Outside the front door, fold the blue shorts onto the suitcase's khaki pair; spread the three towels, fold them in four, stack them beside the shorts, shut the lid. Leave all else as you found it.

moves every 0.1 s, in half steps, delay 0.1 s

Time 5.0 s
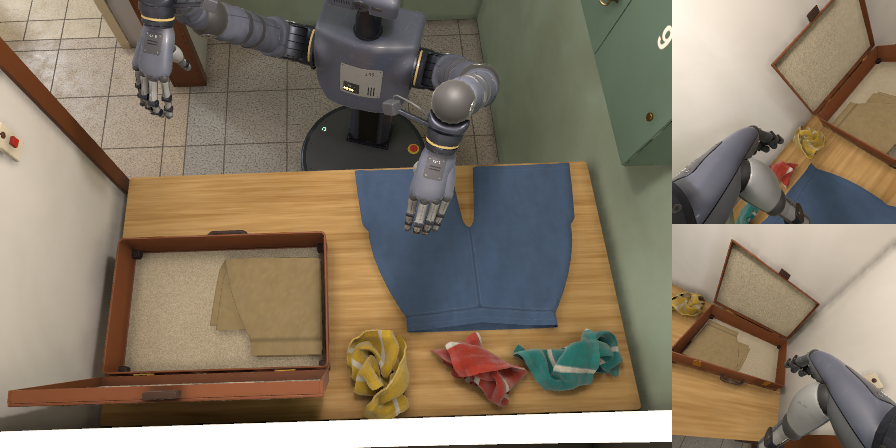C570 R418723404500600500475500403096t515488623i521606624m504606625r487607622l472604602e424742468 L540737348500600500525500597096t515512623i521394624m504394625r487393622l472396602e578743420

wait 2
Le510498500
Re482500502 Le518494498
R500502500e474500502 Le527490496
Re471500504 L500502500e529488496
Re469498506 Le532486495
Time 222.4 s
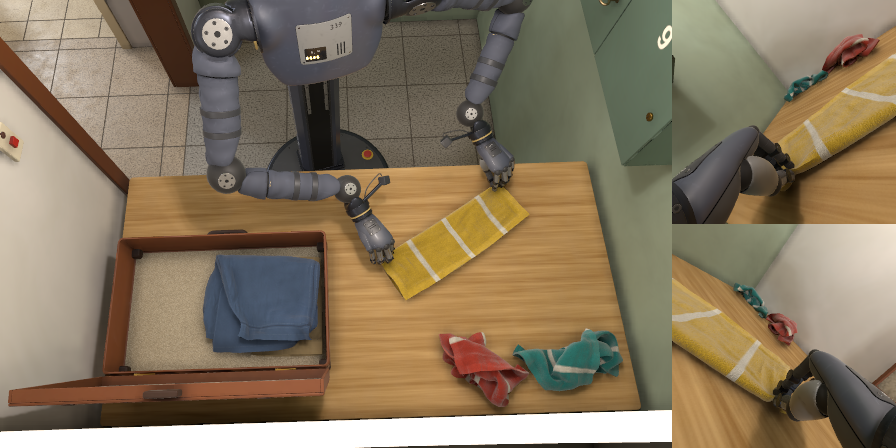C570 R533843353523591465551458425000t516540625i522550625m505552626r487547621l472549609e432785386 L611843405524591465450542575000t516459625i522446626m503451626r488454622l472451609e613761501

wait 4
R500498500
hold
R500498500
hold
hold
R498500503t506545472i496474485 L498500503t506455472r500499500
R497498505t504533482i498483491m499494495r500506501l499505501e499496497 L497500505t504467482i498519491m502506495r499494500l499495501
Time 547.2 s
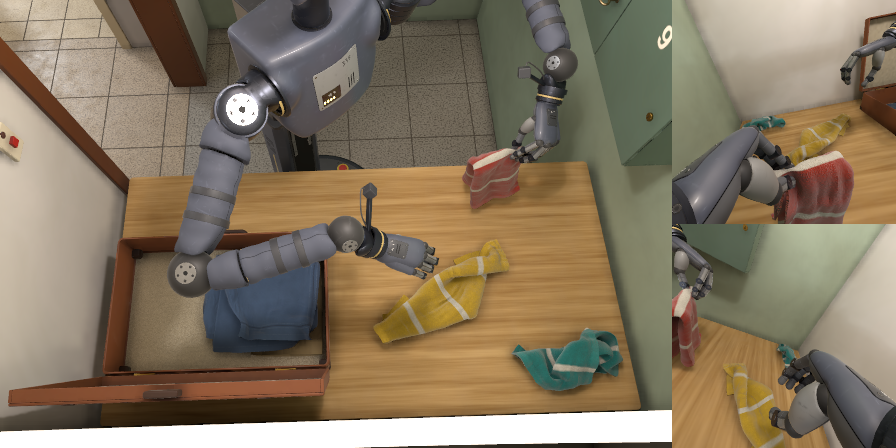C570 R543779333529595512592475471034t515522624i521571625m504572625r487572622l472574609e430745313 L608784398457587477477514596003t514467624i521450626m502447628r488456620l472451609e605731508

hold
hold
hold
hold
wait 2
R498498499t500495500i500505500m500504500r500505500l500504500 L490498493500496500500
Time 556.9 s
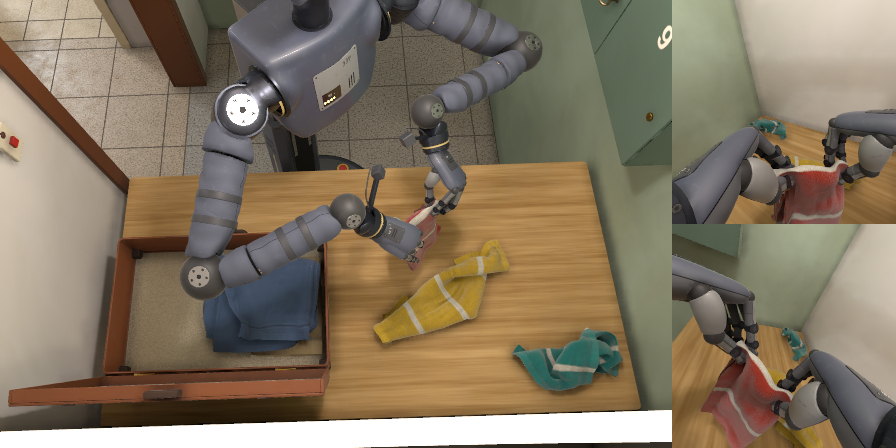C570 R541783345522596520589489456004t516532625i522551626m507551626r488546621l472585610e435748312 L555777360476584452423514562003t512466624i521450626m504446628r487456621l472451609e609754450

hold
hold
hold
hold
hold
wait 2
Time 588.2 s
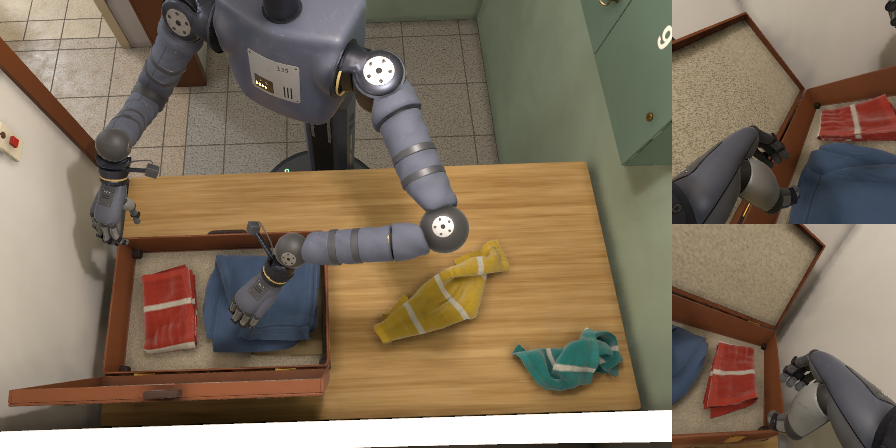C570 R375791352505599484464486408043t515518624i521576625m504576625r488577622l472579609e374793448 L449799309483598492569517570040t515480625i521426625m504426625r487426622l472424609e553737333

B501500531
R504500498 L503500499 B502500539
B502500546
L503500499 B502500553
B503500560
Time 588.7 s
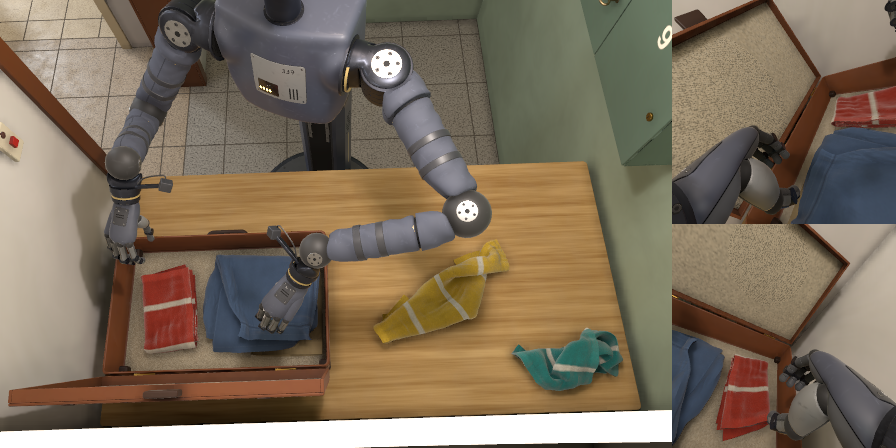C570 R387792339507599484476486404043t515518624i521576625m504576625r488577622l472579609e375793434 L466799305484598490560517578040t515480625i521426625m504426625r487426622l472424609e566737342

B504500566
R503500499 B503500571
B503500575
L502500501 B504500578
R502498501 B504500580
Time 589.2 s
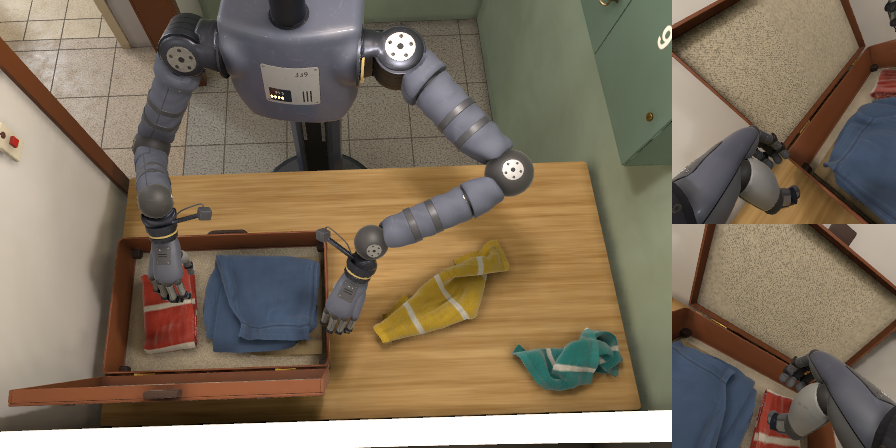C570 R417792318510599487500486401043t515518624i521576625m504576625r488577622l472579609e381793407 L502799305487598487538517591040t515480625i521426625m504426625r487426622l472424609e590737366

B504500582
B504500583
B504500583
B503500581
B503500578
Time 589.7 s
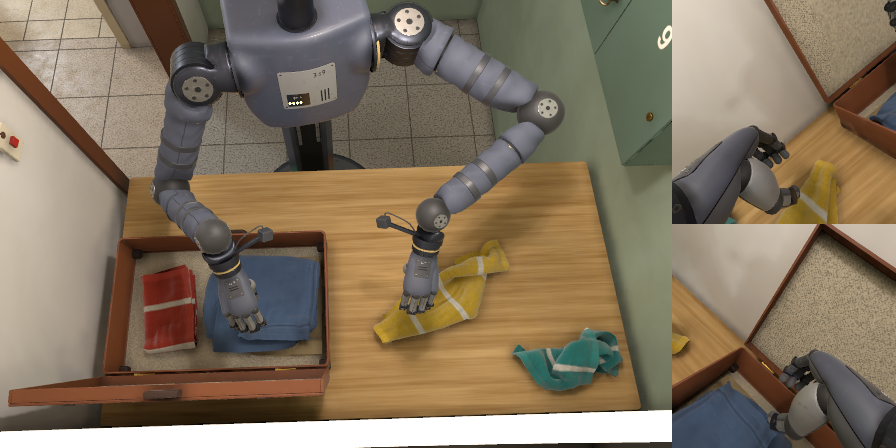C570 R460792303514599490531486406043t515518624i521576625m504576625r488577622l472579609e398793377 L544799317491598483509517598040t515480625i521426625m504426625r487426622l472424609e609737402

L499498502 B504500574
B504500570
B503500566
R498500499 B503500560
B503500552
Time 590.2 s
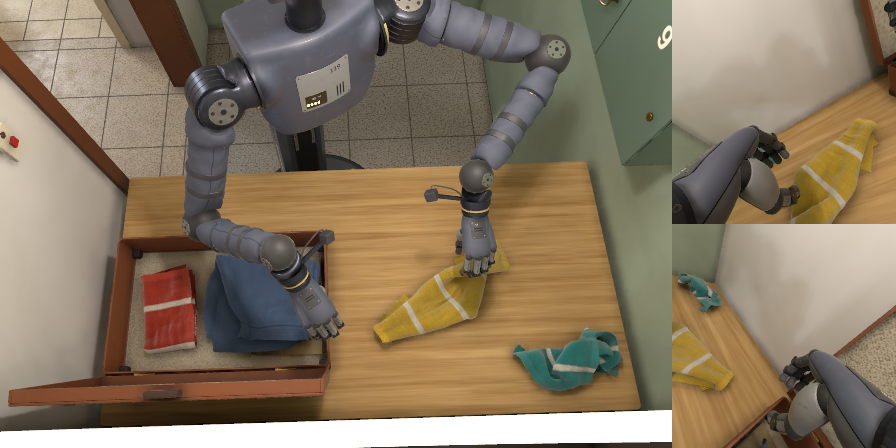C570 R499792302516599494555486418043t515518624i521576625m504576625r488577622l472579609e420793356 L577799338496598482482517597040t515480625i521426625m504426625r487426622l472424609e616737437

R497500501 B502500545
B501500537
L497500498 B501500529
R497498501 B501500520
B501500512
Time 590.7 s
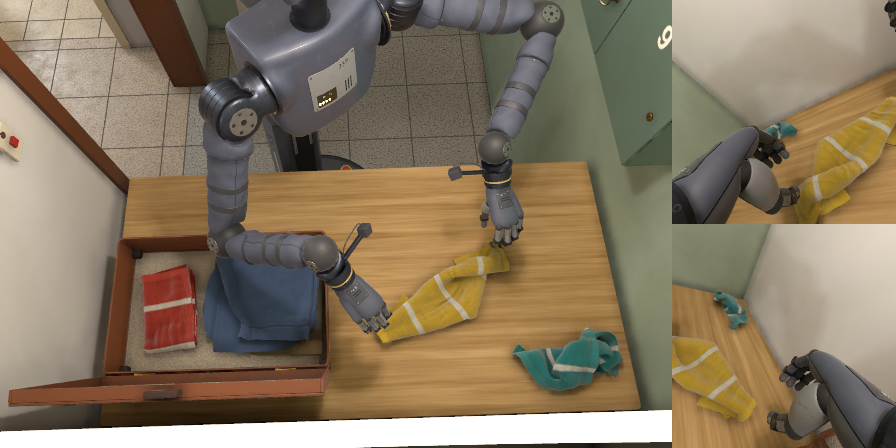C570 R522792306517599497568486428043t515518624i521576625m504576625r488577622l472579609e435793347 L593799354499598481467518593040t515480625i521426625m504426625r487426622l472424609e616737458

R497500498 L498500499
hold
hold
hold
hold
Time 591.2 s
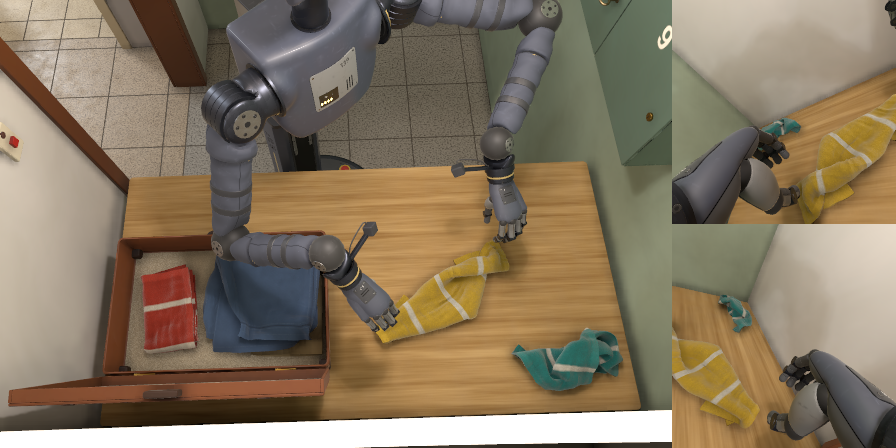C570 R524792307517599497569486429043t515518624i521576625m504576625r488577622l472579609e437793346 L594799356500598481465517592040t515480625i521426625m504426625r487426622l472424609e616737461

hold
L504514501t500502500i500498501m500498500r500497500l500498500
L510530500503498499500
L517548500506496499500i500498500
L524560500508496498500
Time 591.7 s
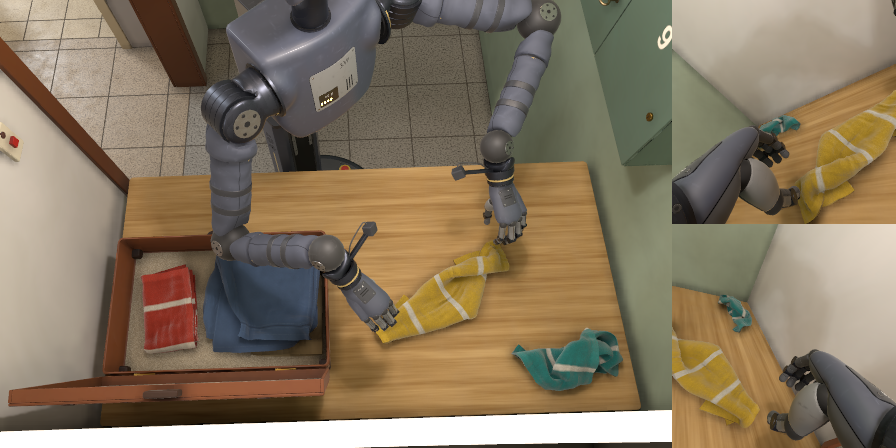C570 R524791307517599497569486429043t515518624i521576625m504576625r488577622l472579609e436793346 L596803356500598483464516592043t515482625i521424626m504424625r487423622l472422609e615739460

L526568501508496498500
L526568501506494499500e493526486
L523568501506494499500e492524483
L522564500507496497500
L522564500507496497500
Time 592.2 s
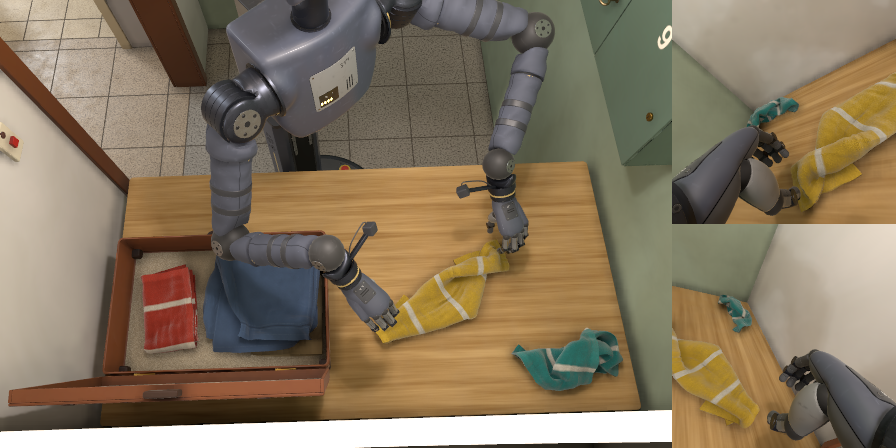C570 R524791307517599497569486429043t515518624i521576625m504576625r488577622l472579609e436793346 L603822356502599489460510591043t515482625i521424625m504424625r487423622l472422609e614745456

L522560500506494499500
L517554500506496499500
L513548499
L507542497
L506536499e492516490
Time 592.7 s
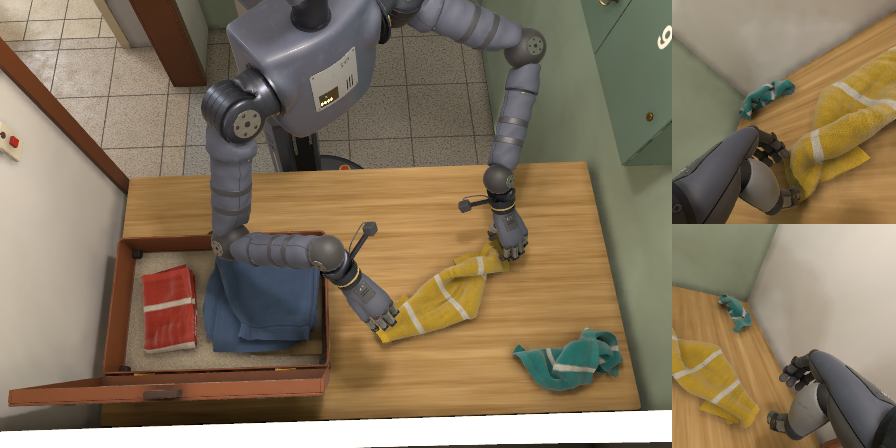C570 R524792307517599497569486429043t515518624i521576625m504576625r488577622l472579609e436793346 L607837356503600494458506590043t515482625i521424625m504424625r487423622l472422609e611753452

L503530499
L501524498
L500520500
L502516501
L500512500
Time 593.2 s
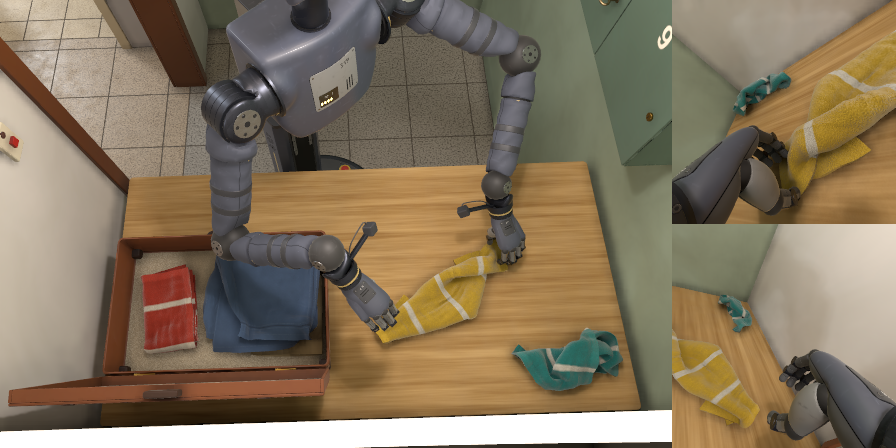C570 R524791307517599497569486429043t515518624i521576625m504576625r488577622l472579609e436793346 L608844356503600494457507590043t515482625i521424625m504424625r487423622l472422609e609757450

L498508499
hold
hold
Lt501494500i500505500m500505500r500506500l500505500
hold
Lm500505500r500506500l501505500
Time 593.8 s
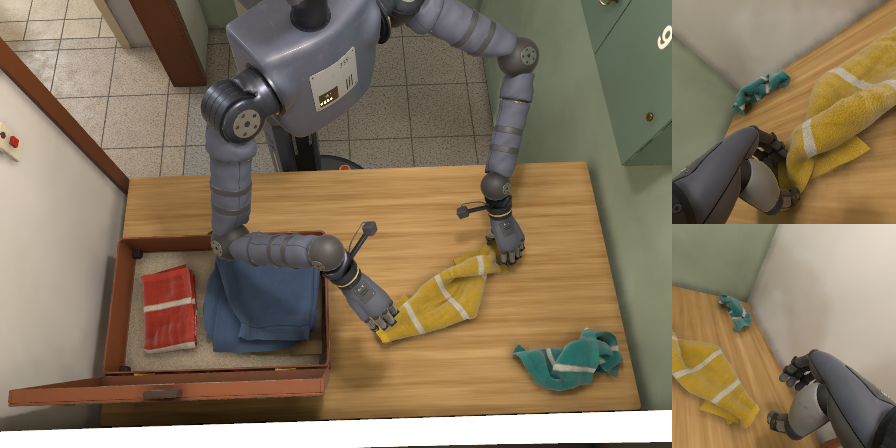C570 R524791307517599497569486429043t515518624i521576625m504576625r488577622l472579609e436793346 L608845356503600494457507590042t514482625i521424625m504425625r487424622l472423609e608758449

Lt500495500i500504500m500505500r500506500l501505500
Lt500495500i500504500m500505500r500506500l500505500
Lt500495500i500504500m500505500r500506500l500505500
Lt500494500i500505500m500505500r500506500l500505500
Lt500494500i500505500m500505500r500506500l500505500
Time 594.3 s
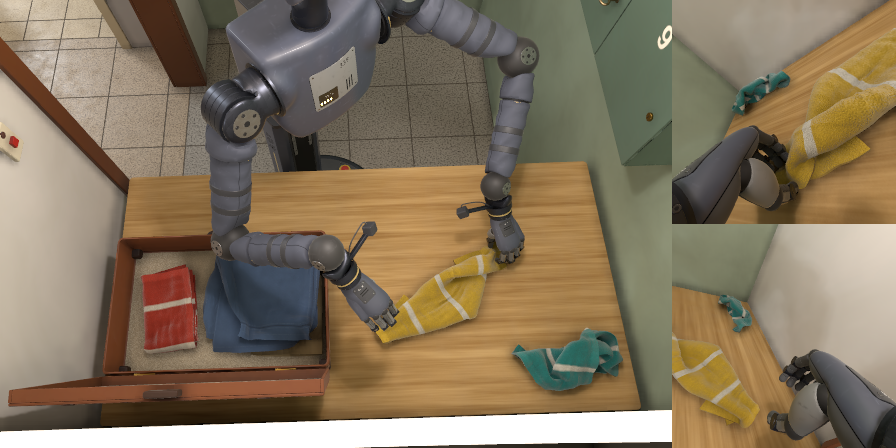C570 R524791307517599497569486429043t515518624i521576625m504576625r488577622l472579609e436793346 L608845356503600494457507590028t515475625i521431625m504433625r487434622l472431609e608758449

L501504503t500494500i500505500m500505500r500506500l500505500
Lt500494500i500505500m500505500r500506500l500505500
Lt500493500i500506500m500505500r500506500l500505500
Lt500493500i500506500m500506500r500506500l500505500
Lt500492499i500507499m500506499r500506499l500506500
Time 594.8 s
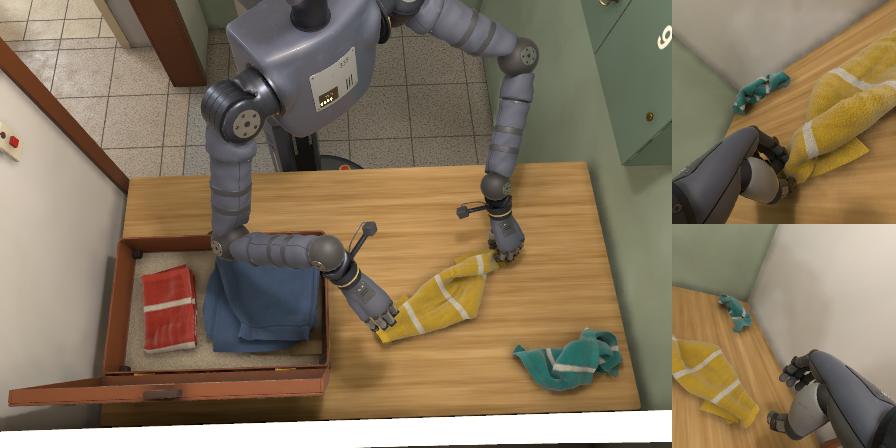C570 R524791307517599497569486429043t515518624i521576625m504576625r488577622l472579609e436793346 L608845356503600494458507590015t515468625i521436626m504439626r487443622l472439609e608758450

Lt501492499i500508499m500506499r500506499l500506500
Lt501491499i500506499m500506499r500506500l500506500
Lt501497499i500502499m500506500l500506500
Li500502499m500507499l500505500
Lt502493498i500505499m500503499r501498500l501500500
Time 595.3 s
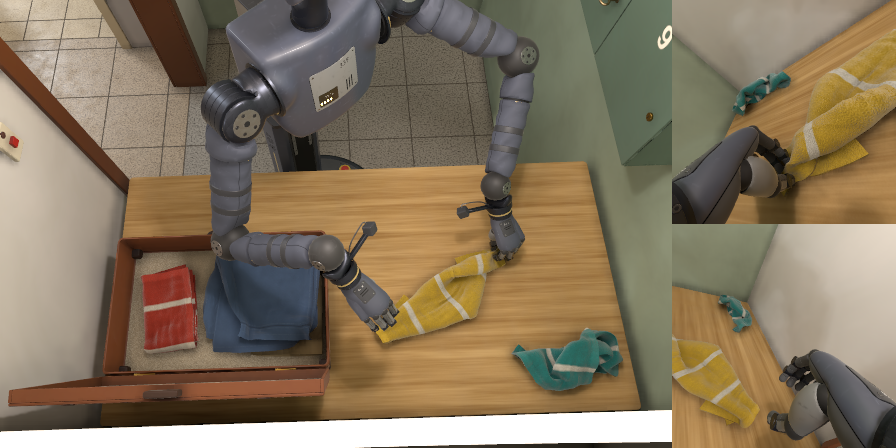C570 R524791307517599497569486429043t515518624i521576625m504576625r488577622l472579609e436793346 L608845356503600493457507590008t514464626i521439626m504444627r487452622l472448610e608758450

Lt503475491i499513496m501505496
Lt506460481i499521492m501509494
Lt508452471i498527487m501514492
hold
Li497524488
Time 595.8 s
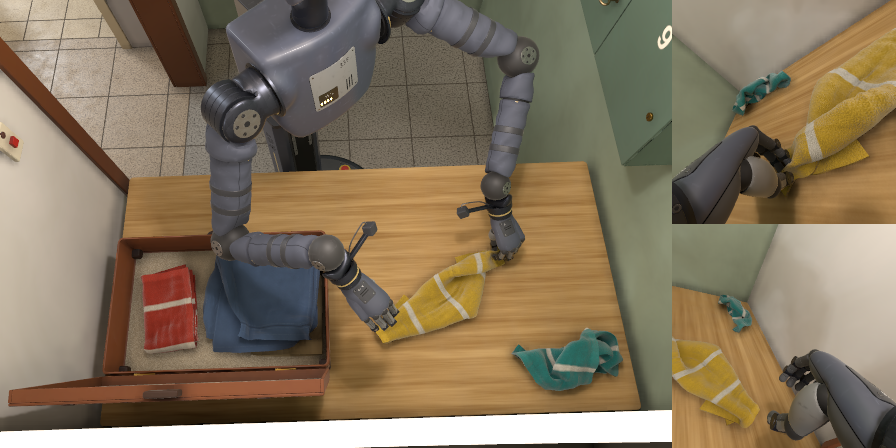C570 R524791307517599497569486429043t515518624i521576625m504576625r488577622l472579609e436793346 L608845356503600493457507590002t514460624i523442626m504443626r488450622l473448610e608758450

hold
hold
Lt509456473i498525488
hold
Li498525488
Lr500501500l500501500
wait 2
L499498502
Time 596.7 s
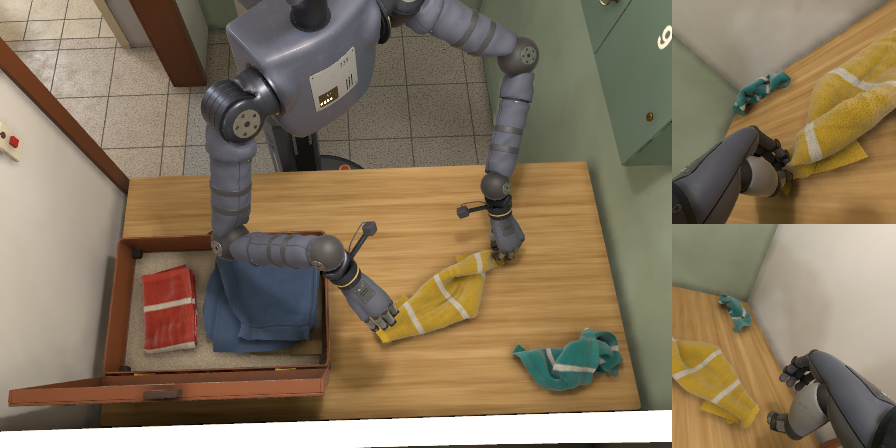C570 R524791307517599497569486429043t515518624i521576625m504576625r488577622l472579609e436793346 L608845356503600493457507590001t514458624i522442626m502443627r488451622l473449610e608758450

L499492502500500500500
L499482502
L499470502498500499500
L499464502m503517492
L496462502498500499500
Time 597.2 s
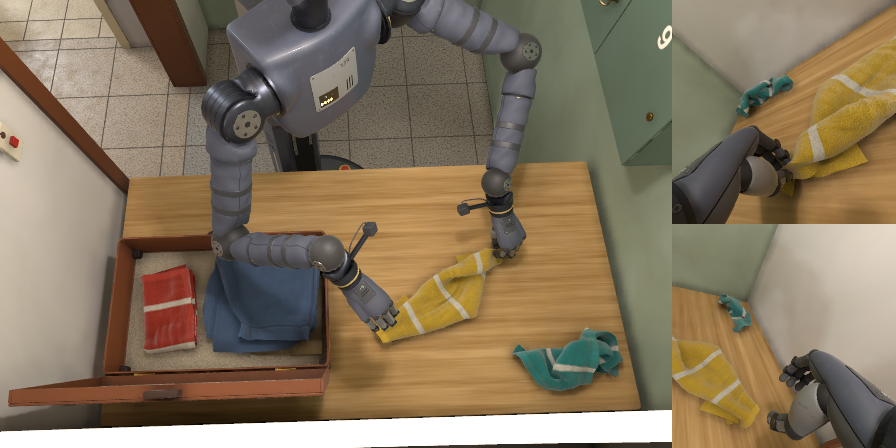C570 R524792307517599497569486429043t515518624i521576625m504576625r488577622l472579609e436793346 L608840356504600493457508590000t514458624i522442626m502443627r488451622l473449610e609756451

L496456502e512472511
L496448502497498498500e513470513
L496442502496498499500
L493436503496498499500
L495434504497498498500
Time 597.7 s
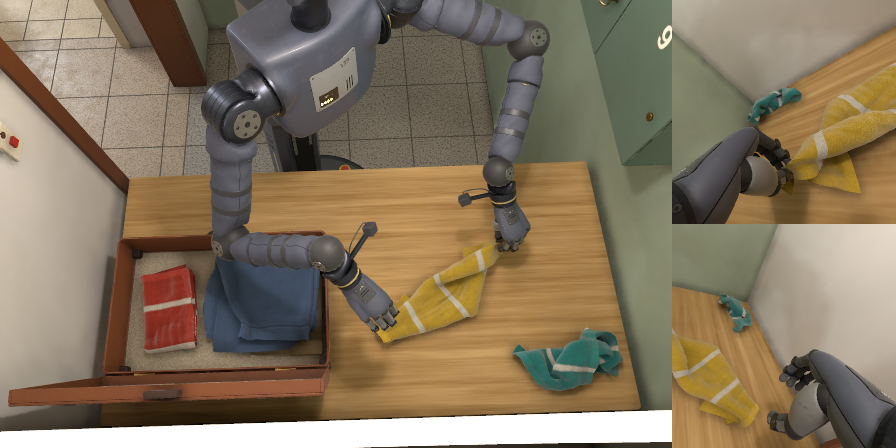C570 R524791307517599497569486429043t515518624i521576625m504576625r488577622l472579609e437793346 L607827357505599490456511589000t514457624i523442626m504442627r488451622l473449610e612750455

L493434503497498498500
L494434501495498497500
L496434502494498498500e508468513
L496434502496498499500
L495432504497498498500
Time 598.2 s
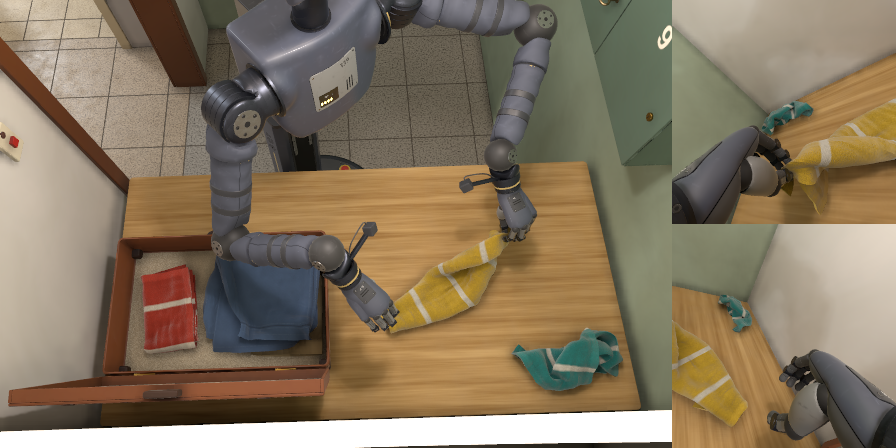C570 R524792307517599497569486429043t515518624i521576625m504576625r488577622l472579609e437793346 L605808357507599485455517588000t514457624i523442626m504442627r488451622l473449610e615743459

L494432506495498497500
L494430506495496497500
L496430507495496497500
L494430506494496498500e504470512
L496432507494496498500e504468512
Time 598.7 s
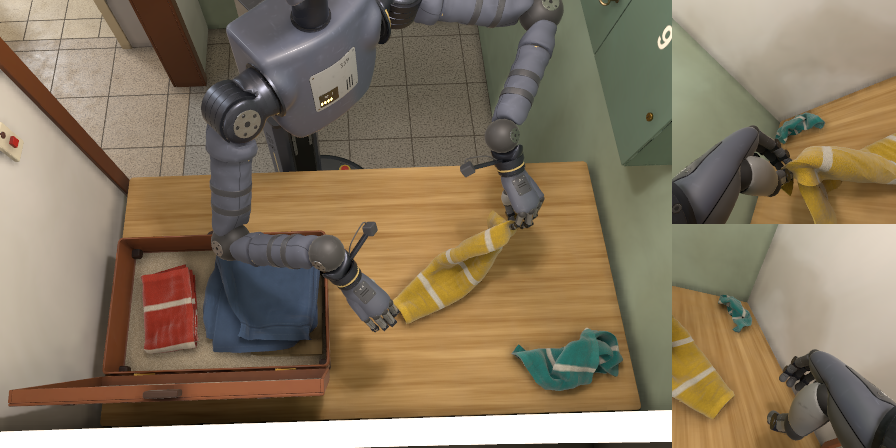C570 R524791307517599497569486429043t515518624i521576625m504576625r488577622l472579609e437793346 L604790358511598481453522585000t514457624i523442626m504442627r488451622l473449610e616736463

L497436508495494497500
L499448512495494497500
L502464518495496497500
L510494528498496499500
L517518536502494501500
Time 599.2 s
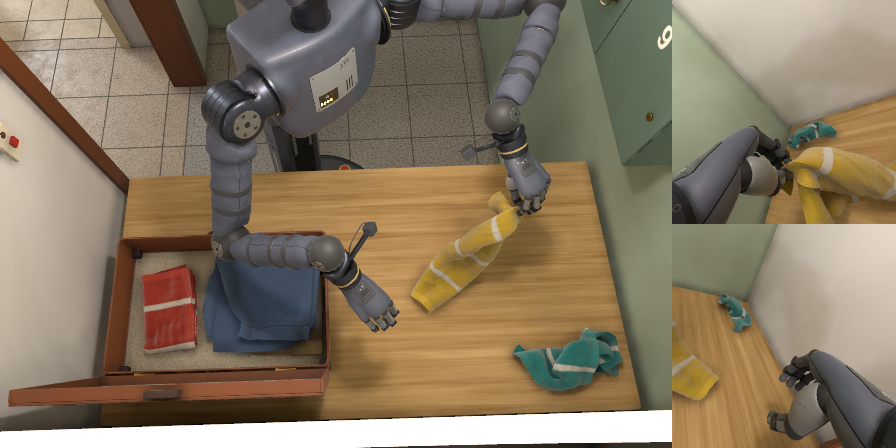C570 R524791307517599497569486429043t515518624i521576625m504576625r488577622l472579609e437793346 L604776362515596477450527582000t514457624i523442626m504442627r488451622l473449610e616730467

L521534541503492502500
L523540542502492501500
L521544543502492501500
L521544543502494501500
L521544541502494501500
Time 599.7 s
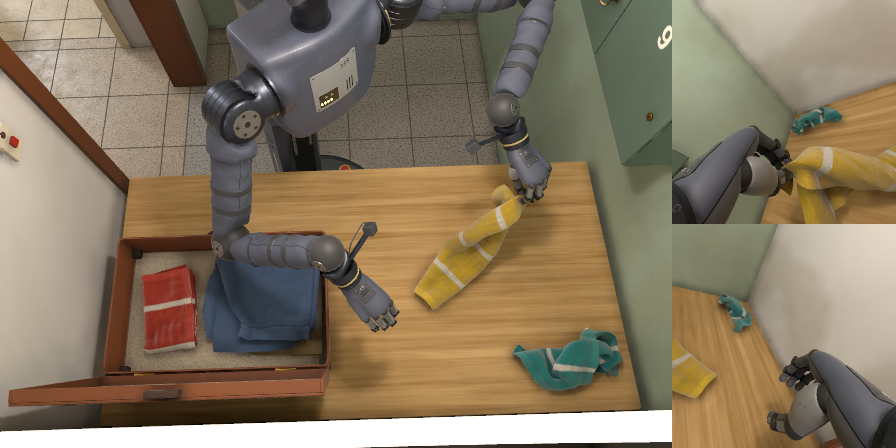C570 R524791307517599497569486429043t515518624i521576625m504576625r488577622l472579609e437793346 L610786373515597480444525579000t514457624i523442626m504442627r488451622l473449610e615733477

L520546538502494501500e493506529
L519548532503494502500e494506523
L517548528503494502500e495508521
L514548526503494502500e495512514
L515548524502494501500e495514511
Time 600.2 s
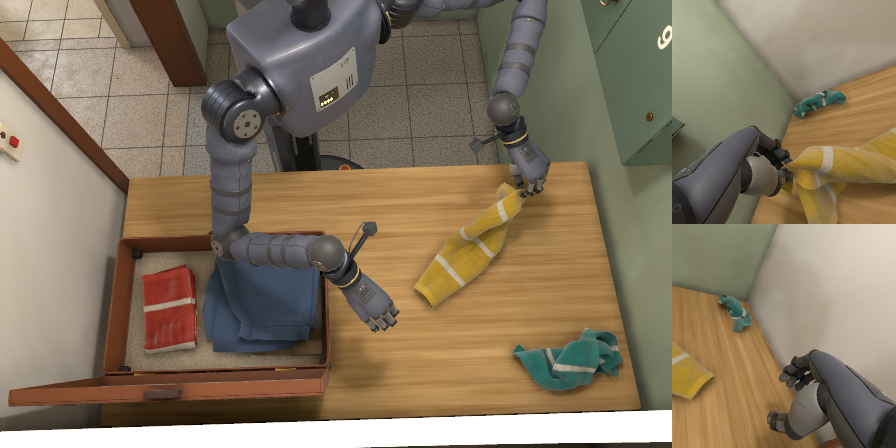C570 R524792307517599497569486429043t515518624i521576625m504576625r488577622l472579609e436793346 L615799382514597483439522576000t514457624i523442626m504442627r488451622l473449610e613736485

L516550523502496501500e495514511
L516548523502496504500e496510507
L515548524503494502500
L515550524502494501500
L515550524502496501500
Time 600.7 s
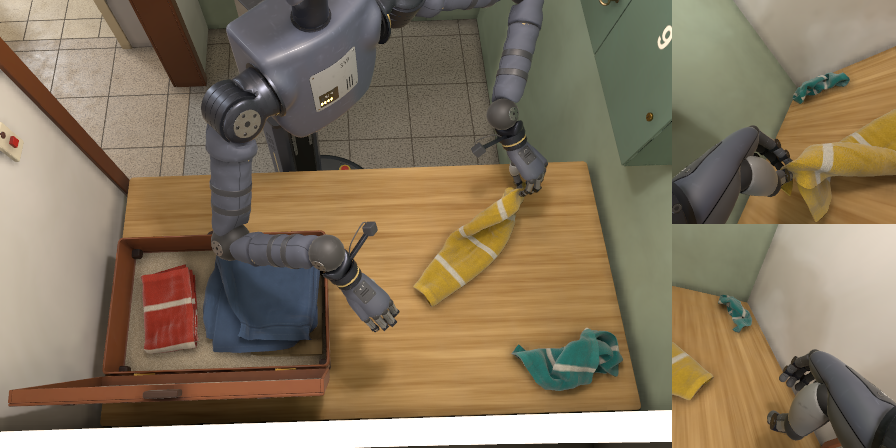C570 R524791307517599497569486429043t515518624i521576625m504576625r488577622l472579609e436793346 L619812389513598485435520574000t514457624i523442626m504442627r488451622l473449610e612739487

L515546524503496502500
L513538521
L508528513502496501500
L504514505
L502504501
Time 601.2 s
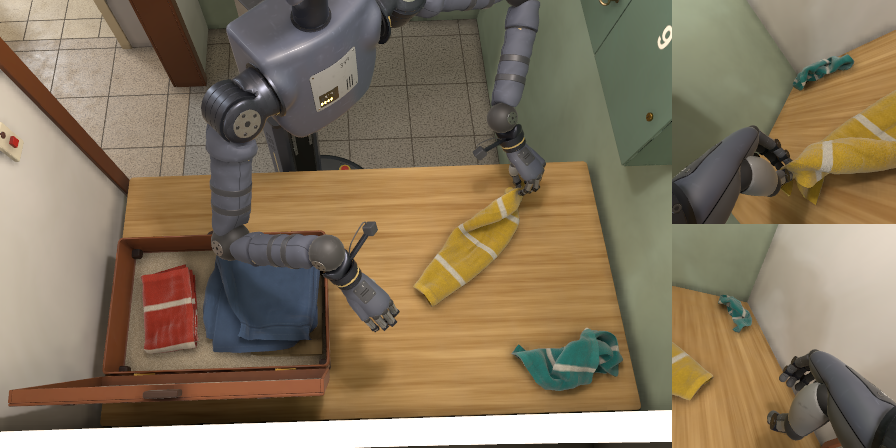C570 R524791307517599497569486429043t515518624i521576625m504576625r488577622l472579609e436793346 L622823394512599488432517572000t513457624i523442626m504442628r488451622l473449610e611742489

hold
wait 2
R498500499 L494486494497502501500
L490470486494502501500
R495500497501500498500 L483452479494500501500
R494500498 L477442473492500502500e505482496
